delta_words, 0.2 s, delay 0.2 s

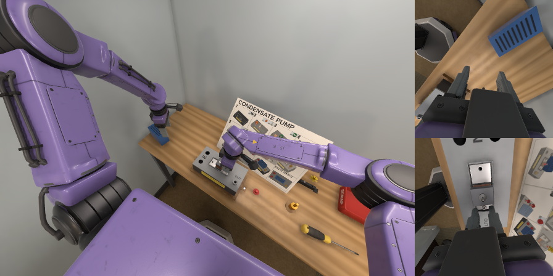R 93 570 266, 0 100 0, 48 0 88, 22. L -208 537 458, 0 100 0, 0 0 100, 60. Base. Camera 688, 0 80 60, 100 0 0

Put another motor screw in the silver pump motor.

R right 51 up 28 near 41 ccw 36 L near 1 B500500500
